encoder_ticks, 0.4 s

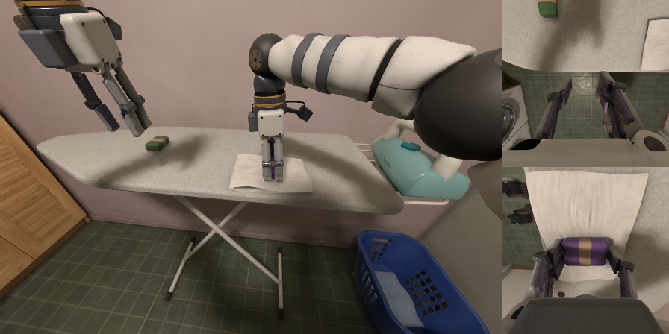R joints 136 -2 75 49 -66 -98 -42, 510 -23 909, 0 -10 -99, 100 1 0, 71. L joints 162 45 71 87 -63 -101 -143, 438 261 1041, 17 0 -99, -4 -100 0, 46. Torso joints 375. Camera 154 6 1150, 82 6 -57, 7 -100 0
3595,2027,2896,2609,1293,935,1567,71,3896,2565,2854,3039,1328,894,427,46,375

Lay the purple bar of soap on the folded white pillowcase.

3595,2027,2896,2609,1293,934,1567,94,3896,2565,2854,3039,1328,894,427,46,375
